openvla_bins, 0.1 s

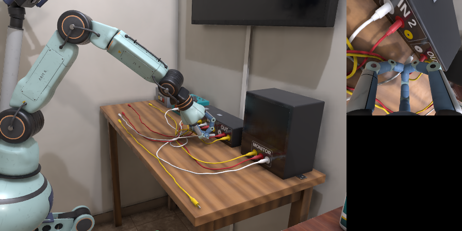R 128 74 1067, 54 73 42, 65 -4 -76, 0, tips 0 -8 133, 5 3 131, -8 6 134. Base. Camera 436, 1 -95 -31

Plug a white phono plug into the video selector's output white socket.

129 127 128 130 129 125 27 128 128 128 128 128 128 128 128 128 128 128 128
